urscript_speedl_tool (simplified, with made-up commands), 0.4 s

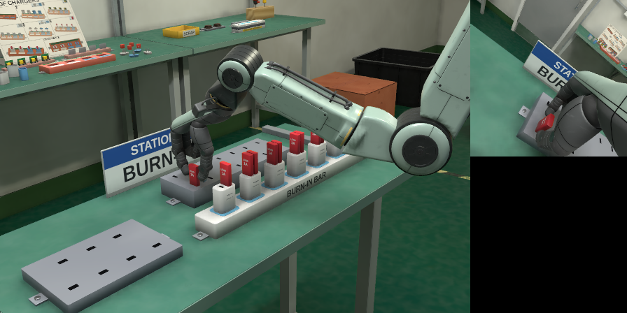R -99 469 1082, 0 100 0, -72 0 69, 16, tips 19 32 148, 20 81 150, 8 52 89, -14 48 79. Camera 540, -1 38 93, 100 3 0

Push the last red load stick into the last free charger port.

speedl(in_tool([0.000, 0.000, 0.000, 0.00, 0.00, 0.00]), a=5)
rq_move(240)
set_thumb([0.001, 0.005, 0.000])
set_index([0.001, -0.012, 0.000])
set_middle([0.000, 0.000, 0.000])
set_ring([0.000, 0.000, 0.000])
